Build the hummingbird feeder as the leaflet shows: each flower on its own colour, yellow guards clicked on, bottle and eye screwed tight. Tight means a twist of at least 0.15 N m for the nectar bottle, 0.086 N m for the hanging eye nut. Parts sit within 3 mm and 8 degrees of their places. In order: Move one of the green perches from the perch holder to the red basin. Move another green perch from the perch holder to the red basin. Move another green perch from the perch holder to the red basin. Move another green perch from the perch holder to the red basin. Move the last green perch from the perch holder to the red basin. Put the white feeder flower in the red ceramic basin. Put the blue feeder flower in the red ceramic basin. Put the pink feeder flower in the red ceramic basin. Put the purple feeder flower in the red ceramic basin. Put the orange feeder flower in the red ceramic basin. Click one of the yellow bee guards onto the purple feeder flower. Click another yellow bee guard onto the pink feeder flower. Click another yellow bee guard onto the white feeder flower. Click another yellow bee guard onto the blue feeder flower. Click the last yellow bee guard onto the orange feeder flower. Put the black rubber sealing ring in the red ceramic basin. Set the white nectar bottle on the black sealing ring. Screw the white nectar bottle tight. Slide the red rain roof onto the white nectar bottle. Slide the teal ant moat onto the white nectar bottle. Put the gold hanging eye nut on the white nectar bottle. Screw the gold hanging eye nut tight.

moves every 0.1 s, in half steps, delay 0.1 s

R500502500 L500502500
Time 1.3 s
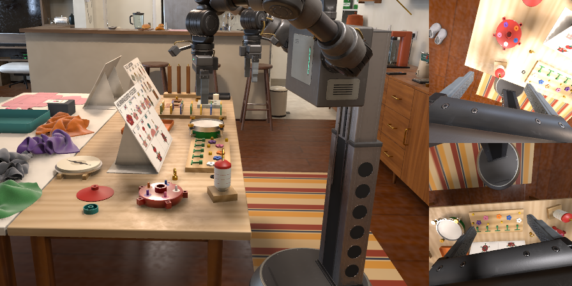C518 R536568655500600500515500401110e507489709 L492569562500600500485500599110e545495532

R500496500 L500496500
R500484500e501478502 L500482500e501480502
R501470502e500464500 L501468502e500464500
R501462502e500456500 L501462502e500456500
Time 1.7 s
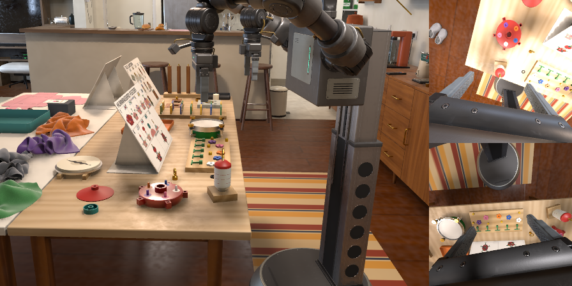C518 R535565655500600500515500401110e507486709 L492565562500600500485500599110e545491532

R503472501e500466500 L503472501e500466500
R500486500
hold
hold
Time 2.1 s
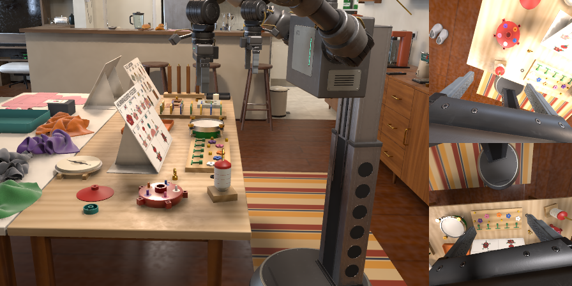C518 R536561655500600500515500401110e507482709 L493561562500600500485500599110e545487532

R500502500
hold
hold
B500500498
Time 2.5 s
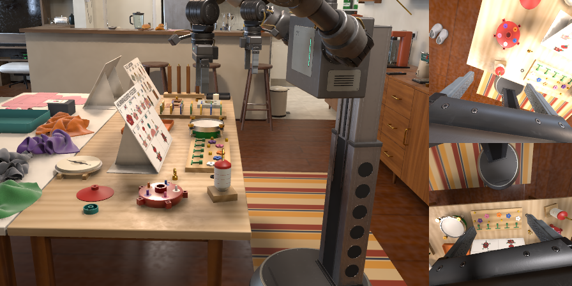C518 R536561655500600500515500401110e507482709 L492561562500600500485500599110e545487532

B500500494
B500500487
B500500479
L499500503 B500500472
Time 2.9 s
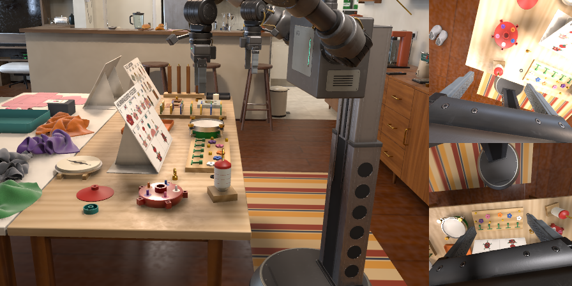C518 R536561657500600500512500401110e509482712 L489561566500600500488500599110e541487534

B500500466
L499502503 B500500459
L499502503 B500500453
R501502502 L499502503 B500500447
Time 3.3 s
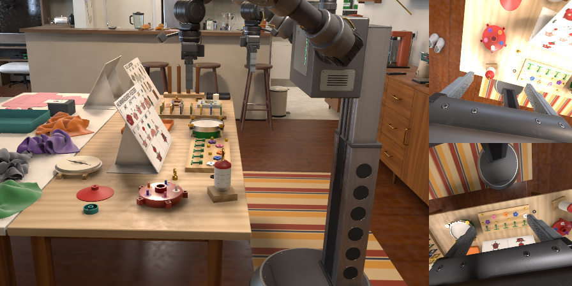C518 R537561667500600500500500400110e517482724 L480561581500600500500500600110e527487544

B500500442
B500500436
B500500432
B500500428
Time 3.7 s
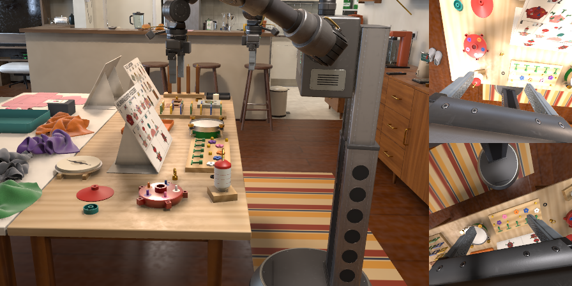C518 R540561681500600500481500402110e531482742 L468561608500600500518500598110e508487562

R501502502 L501502502 B500500425
B500500422
B500500418
L501500502 B500500416
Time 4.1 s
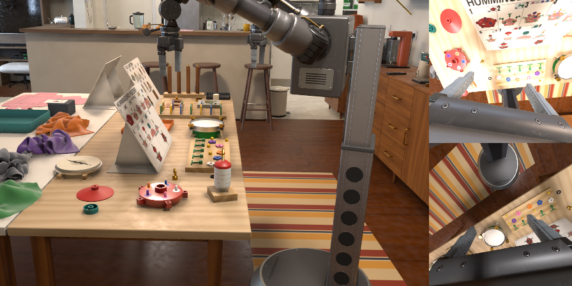C518 R548561698500600500459500409110e553482759 L461561643500600500540500591110e490487590

B500500415
B500500414
B500500415
B500500413
